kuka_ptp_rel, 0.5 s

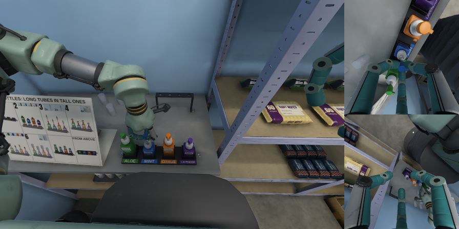R joints -30 130 89 124 -79 130 119, 229 -221 1314, 0 0 -100, -8 100 0, 45, tips 0 -31 147, 26 15 146, -26 15 146. L joints 108 31 -111 129 -109 84 -56, 371 112 1008, 0 0 -100, -58 -82 0, 11, tips 0 14 143, 12 -6 144, -12 -6 144. Torso joints 414. Base. Camera 103 2 1446, 65 2 -76, 4 -100 0

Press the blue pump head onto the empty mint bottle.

R: GRIP(45.1)
L: PTP_REL {A1 -0.63, A2 -0.19, A3 -0.35, A4 -0.14, A5 -0.65, A6 -0.32, A7 0.15}
L: GRIP(14.4)
